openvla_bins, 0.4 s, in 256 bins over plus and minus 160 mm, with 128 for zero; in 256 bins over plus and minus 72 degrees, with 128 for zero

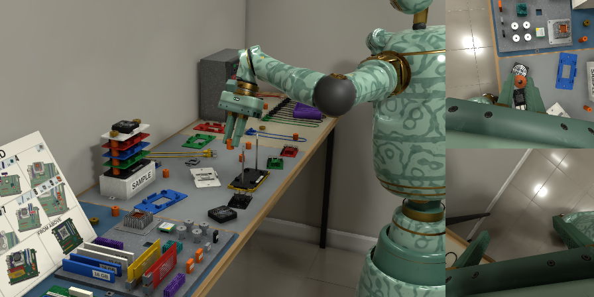R 662 -244 2299, 26 88 40, 46 26 -85, 110. L 22 -20 1453, -26 96 4, -75 -23 62, 18. Base. Camera 698, 1 -94 -34

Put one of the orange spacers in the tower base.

116 117 127 132 124 125 255 128 128 128 128 128 128 32 128 128 128
